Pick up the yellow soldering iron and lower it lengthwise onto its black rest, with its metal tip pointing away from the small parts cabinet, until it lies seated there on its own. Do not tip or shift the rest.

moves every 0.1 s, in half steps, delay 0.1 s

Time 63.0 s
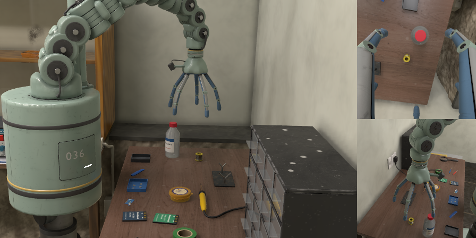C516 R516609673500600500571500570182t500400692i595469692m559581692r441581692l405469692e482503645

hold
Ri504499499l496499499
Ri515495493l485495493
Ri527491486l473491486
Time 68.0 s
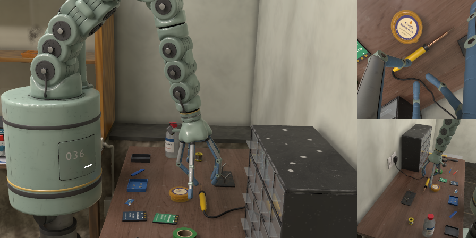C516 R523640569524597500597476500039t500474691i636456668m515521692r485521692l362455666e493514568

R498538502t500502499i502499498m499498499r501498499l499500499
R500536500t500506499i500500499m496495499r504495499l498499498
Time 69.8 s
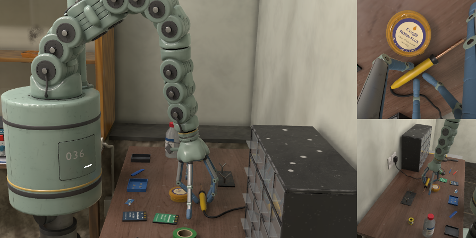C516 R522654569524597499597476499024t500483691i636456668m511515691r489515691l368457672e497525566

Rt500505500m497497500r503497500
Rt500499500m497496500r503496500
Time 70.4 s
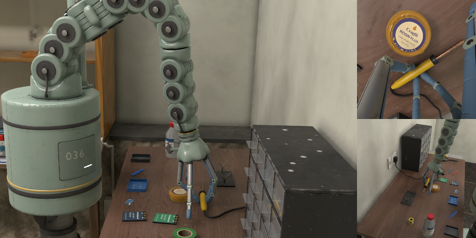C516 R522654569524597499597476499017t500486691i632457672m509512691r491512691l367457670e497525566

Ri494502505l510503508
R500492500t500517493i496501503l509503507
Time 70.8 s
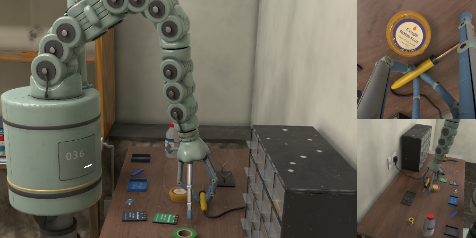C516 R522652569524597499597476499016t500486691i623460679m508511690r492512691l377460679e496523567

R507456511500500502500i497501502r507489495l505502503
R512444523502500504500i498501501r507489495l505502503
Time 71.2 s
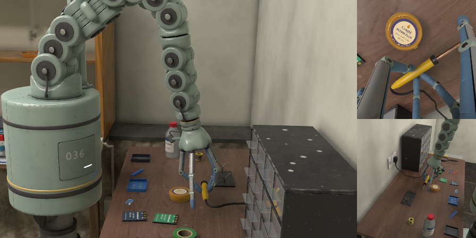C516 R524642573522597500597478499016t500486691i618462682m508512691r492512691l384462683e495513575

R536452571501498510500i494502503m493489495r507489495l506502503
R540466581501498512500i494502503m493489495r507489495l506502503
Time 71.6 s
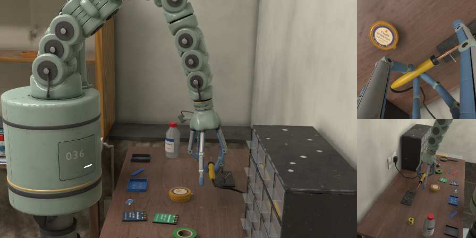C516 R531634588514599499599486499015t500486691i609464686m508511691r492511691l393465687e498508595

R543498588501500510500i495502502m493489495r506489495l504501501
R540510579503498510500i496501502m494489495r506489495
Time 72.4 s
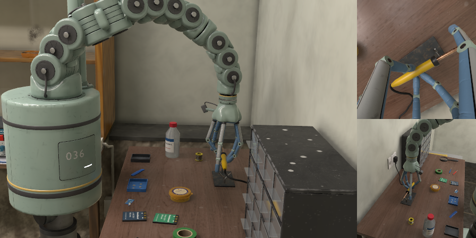C516 R542639614500600500600500500015t500486691i603466689m508511691r492511691l398467689e507523606

R500504500m494488495r505489495
Rm494488495r505490496
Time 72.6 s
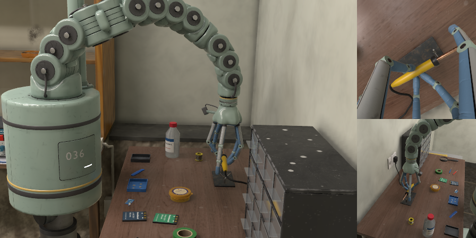C516 R543640615500600500600500500015t500486691i603466689m508511691r492511691l398467689e507524606

Rm495488495r505490496
Rm495488495r505490496
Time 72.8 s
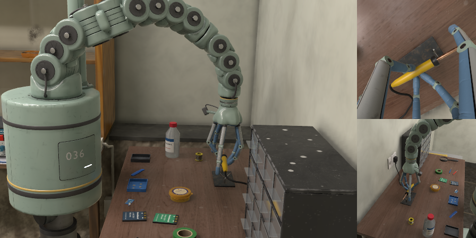C516 R543640614500600500600500500015t500486691i603466689m508511691r492511691l398467689e507524606

R500506500496498500500m495488495r505489496
R500510502494496500500m495488495r505489495
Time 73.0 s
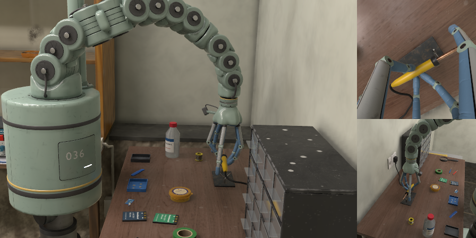C516 R543640614500600500600500500015t500486691i603466689m508511691r492511691l398467689e507524606

R500516502492494499500m495488495r505489495
R500518502490494501500m495487495r505489495
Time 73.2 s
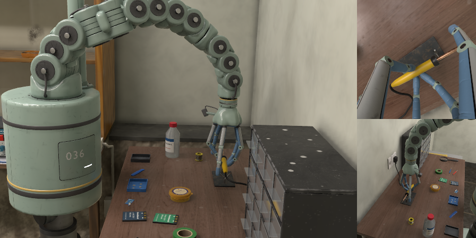C516 R542642614500600497600500502015t500486691i603466689m508511691r492511691l398467689e507526607

R500518502490496501500m495487495r504489496
R504516502494496500500m495487495r504489496
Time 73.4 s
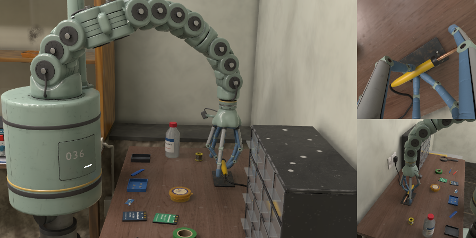C516 R542644614499600493600501503015t500486691i603466689m508511691r492511691l398467689e507528609

R502512500496496498500m496487495r504489496
R500512500m496487495r504489495
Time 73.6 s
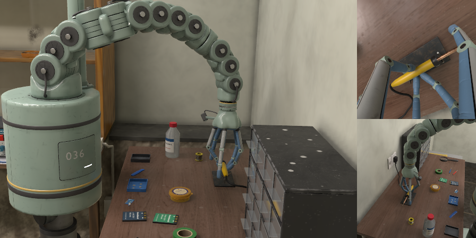C516 R543645614500600491600501505015t500486691i603466689m508511691r492511691l398467689e508530609

R498508500m496487495r504489495
R500506500m496487495r504489496
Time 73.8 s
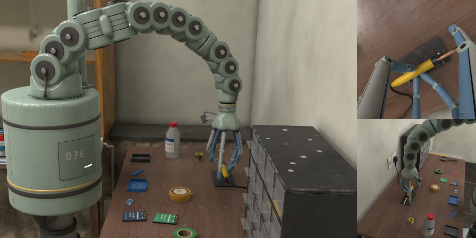C516 R543646614500600491600500505015t500486691i603466689m508511691r492511691l398467689e508530610

Rm496487495r504489496
Rm496487495r504489496
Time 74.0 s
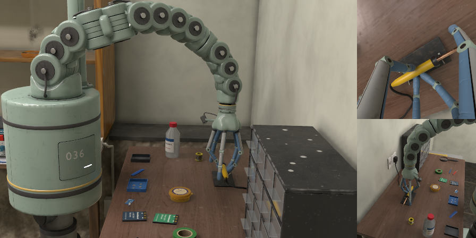C516 R543647614500600491600500505015t500486691i603466689m508511691r492511691l398467689e508531610

Rm496487495r504489496
Rm496487495r504489496
Rt500515494i499500500m497488495r503490496
Rt500512495m499490496r501492497
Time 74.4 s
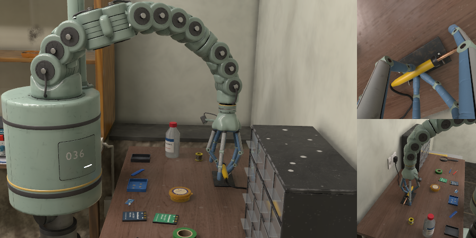C516 R543647614500600491600500505015t500486691i603467689m508511691r492511691l398467689e508531610

Rt500510496m501492497r499494498
Rt500508497m502493498r498496499
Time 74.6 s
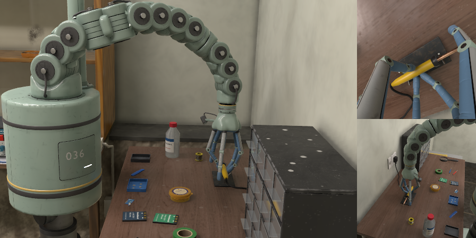C516 R543647614500600491600500505016t500486691i602467689m508512690r492511691l398467689e508531610

Rt500507498i502499499m502494499r498496499l498499499
Ri505498498m501495499r498496499l495498498
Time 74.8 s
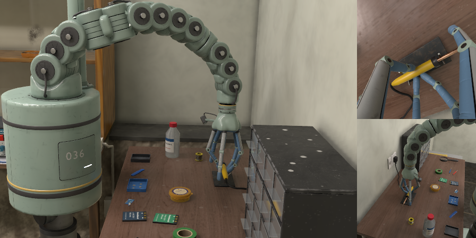C516 R543647614500600491600500505017t500486691i603467689m509512691r492511691l397467689e508531610

Rt500506498i507498497m501495499r497497499l493498497
Ri508497496m501495499r497497500l492497496
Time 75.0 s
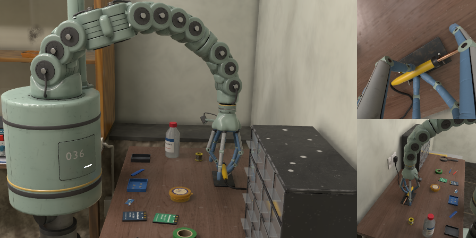C516 R543647614500600491600500505017t500486692i607465687m509512691r492512691l393465687e508531610

Ri507498496m501496499r497497500l493498496
Rt500504498m501497499r498498500l496499498
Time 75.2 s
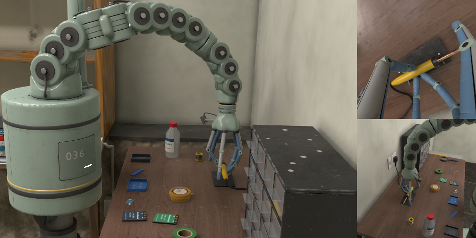C516 R543647614500600491600500505017t500486691i612464685m509513691r491512691l388464684e508531610

R500502500t500501500i498501501m500499500r499499500l502501501
Rt500499500i495502503m500501500l505502503
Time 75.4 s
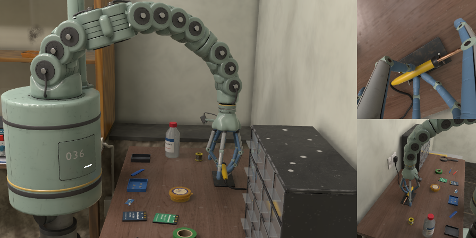C516 R543647614500600491600500505018t500485691i613463684m509513691r491512691l387463684e508531610

Rt500499500r499501500
Rt500498500m501502500r499502500
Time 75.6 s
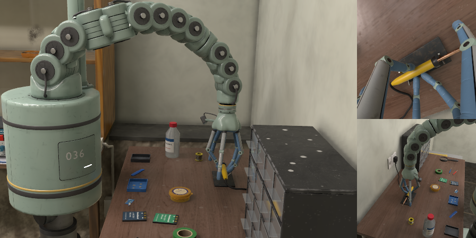C516 R543647614500600491600500505019t500484692i609465686m510513691r491512691l391465686e508531610

Rt500498500m502502500r498503500
Rt500494500i505498497m503505500r496505500l494498497
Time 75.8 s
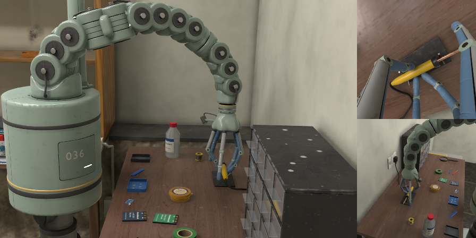C516 R543647614500600491600500505023t500482692i608465687m511515691r490514691l392465687e508531610

Rt500491500i517494489m505507500r494508500l483494489
Ri519494487l481494487
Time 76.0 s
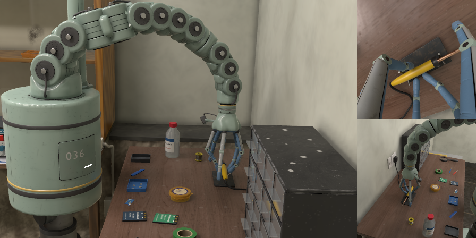C516 R543647614500600491600500505033t500477692i616462682m513519691r487518691l384462682e508531610

Ri517494488l482494487
R500498500i512496491l489496491
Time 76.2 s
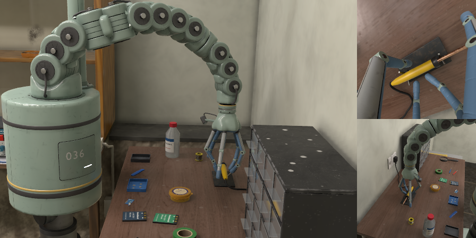C516 R543647614500600491600500505040t500474692i629458673m516521691r484522691l371458673e508531610

R500492500i509497493l492497493
R500482502
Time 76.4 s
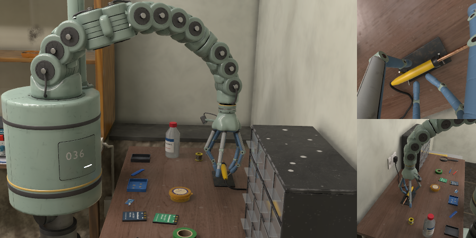C516 R543646614500600491600500505041t500474692i636456668m516522691r484522691l365456668e507530610

R500468502i502499498l497499498
R500452504r500500501
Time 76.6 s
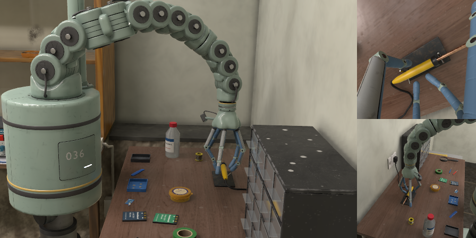C516 R542643614500600491600500505041t500474692i638455666m516522691r484522691l362455666e507528610

R502434502
R502424502500502502500i502499498
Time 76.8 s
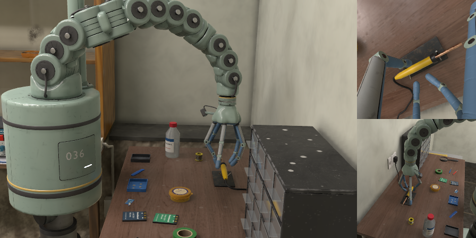C516 R543637615501600491600500505041t500474692i636456668m516522691r484522692l362455666e505522611

R500428500i503499497
R500436498i502499498l500500499
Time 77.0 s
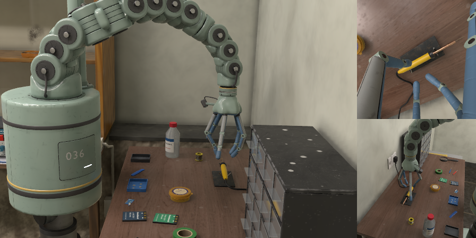C516 R542629615500600491600500504041t500474692i637455666m516522691r484522692l362455666e504517611

R500450498
R500464496
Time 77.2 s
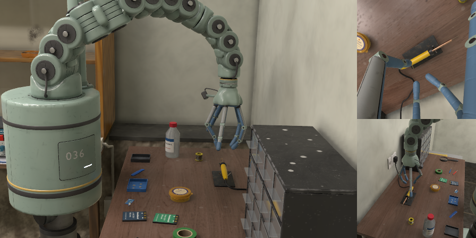C516 R542623615500600491600500504041t500474692i638455666m516522691r484522692l363455666e502513611

R500480498
hold
